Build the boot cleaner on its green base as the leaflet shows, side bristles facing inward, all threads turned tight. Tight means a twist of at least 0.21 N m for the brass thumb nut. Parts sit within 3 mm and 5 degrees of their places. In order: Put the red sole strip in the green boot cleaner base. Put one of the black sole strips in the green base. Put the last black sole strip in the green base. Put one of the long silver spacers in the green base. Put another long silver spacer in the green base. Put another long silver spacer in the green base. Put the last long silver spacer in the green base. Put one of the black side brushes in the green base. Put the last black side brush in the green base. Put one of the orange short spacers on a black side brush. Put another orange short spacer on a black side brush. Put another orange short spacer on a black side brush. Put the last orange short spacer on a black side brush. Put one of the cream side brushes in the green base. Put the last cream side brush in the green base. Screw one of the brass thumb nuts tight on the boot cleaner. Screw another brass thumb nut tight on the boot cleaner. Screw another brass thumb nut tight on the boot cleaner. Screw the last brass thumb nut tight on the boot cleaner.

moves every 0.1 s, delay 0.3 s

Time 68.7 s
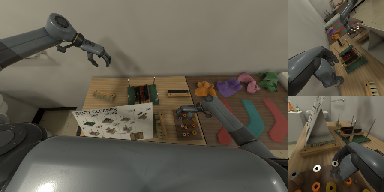C561 R568673301471585456416500554020t517526623i525564624m506562624r487540566e610601230 L442600359502600501401502489044t517484623i526423625m506423624r487460566e384544280 E504560

R500486501t501506499i500498499m500496498
R494479510501501499500t502520494i499492497m500489495r500500498
R488475521502502499500t503525491i499488495m500487494r500500497
R481475532502503500500
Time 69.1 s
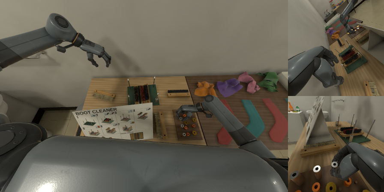C561 R568672301471585456416500554015t517528623i525560625m506560625r487540566e610600230 L442600359502600500401502489044t517484623i526423625m506423624r487460566e384544280 E504560

R477477538502504500500t503524491i499486495m500488495r500500497
R476479541503505500500r500500497
R477479541503505500500t503523492
R476480540503505499500t503522492r500500497
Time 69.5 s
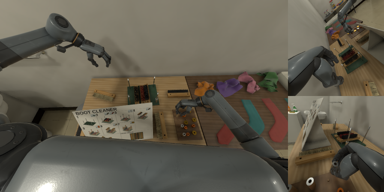C561 R563663310471586459418499557010t517531623i525560624m506557624r487540564e611600234 L442600359502600501401502489044t517484623i526423625m506423624r487460566e384544280 E504560

R476480540503505499500t503521493i499487496m500489495
R476480540503505499500i499487495r500501497
R476481541503505499500t503522492
R476481541504505499500t503523491i499486494m500489494r500501498
